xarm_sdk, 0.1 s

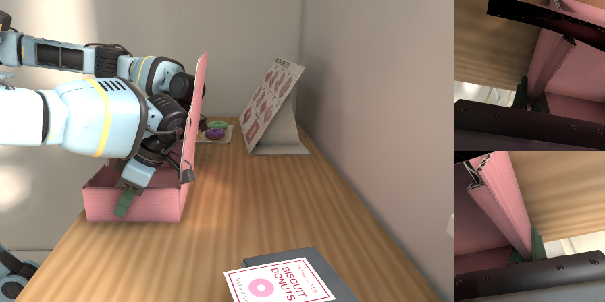R 519 -149 32, -47 1 -88, -3 -100 0, 9. L 534 120 41, -47 2 -88, -3 -100 0, 8. Base. Camera 714 -726 368, 2 94 -35, 100 -2 0
right.set_servo_cartesian([519.4, -149.2, 32.2, 179.8, 28.0, -1.9])
right.set_gripper_position(69)
left.set_servo_cartesian([534.1, 120.3, 41.1, -179.8, 27.9, -1.5])
left.set_gripper_position(64)
base.move(0.0, 0.0, 0.0)

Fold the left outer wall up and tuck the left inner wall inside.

right.set_servo_cartesian([518.7, -147.8, 26.3, 180.2, 28.0, -1.7])
right.set_gripper_position(3)
left.set_servo_cartesian([533.0, 116.0, 35.5, -180.6, 27.9, -1.9])
left.set_gripper_position(31)
